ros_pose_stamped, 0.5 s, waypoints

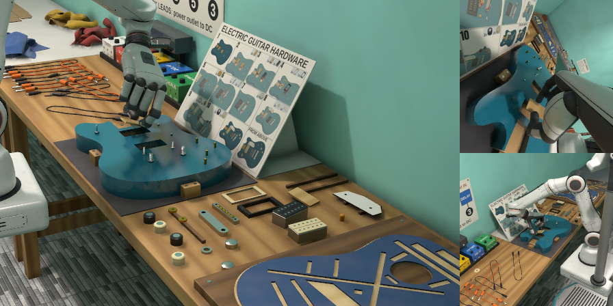R 444 52 868, -36 -7 -93, 9 -99 3, 15, tips 24 41 154, 25 90 156, 9 64 89, -14 60 80, -31 59 73. Base. Camera -66 -1515 1520, 40 82 -41, 90 -43 2
pose: {position: {x: 0.4441, y: 0.0523, z: 0.8676}, orientation: {x: 0.981, y: 0.043, z: -0.187, w: 0.025}}
gripper: {position: 0.0145}
thumb: {thumb_x: 0.0243, thumb_y: 0.0413, thumb_z: 0.1542}
index: {index_x: 0.0248, index_y: 0.0903, index_z: 0.1563}
middle: {middle_x: 0.0091, middle_y: 0.0639, middle_z: 0.0889}
ring: {ring_x: -0.0140, ring_y: 0.0602, ring_z: 0.0798}
little: {little_x: -0.0308, little_y: 0.0590, little_z: 0.0726}
base: {forward: 0.0000, left: 0.0000, turn_left: 0.000}

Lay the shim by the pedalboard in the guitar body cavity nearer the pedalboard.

pose: {position: {x: 0.4457, y: 0.0572, z: 0.8569}, orientation: {x: 0.981, y: 0.045, z: -0.190, w: 0.019}}
gripper: {position: 0.0000}
thumb: {thumb_x: 0.0245, thumb_y: 0.0472, thumb_z: 0.1520}
index: {index_x: 0.0249, index_y: 0.0845, index_z: 0.1541}
middle: {middle_x: 0.0092, middle_y: 0.0640, middle_z: 0.0889}
ring: {ring_x: -0.0142, ring_y: 0.0606, ring_z: 0.0793}
little: {little_x: -0.0303, little_y: 0.0589, little_z: 0.0726}
base: {forward: 0.0002, left: 0.0000, turn_left: 0.000}
